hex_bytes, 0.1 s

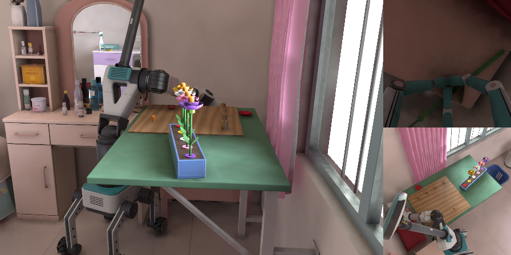R 376 941 2237, -5 99 14, 6 -13 99, 0, tips 0 -4 198, 4 3 199, -6 4 199. Base. Camera 1253, 0 28 96, 100 -2 0

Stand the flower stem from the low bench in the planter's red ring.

80D8007CA800800800E68800800800800800800800800800800800800
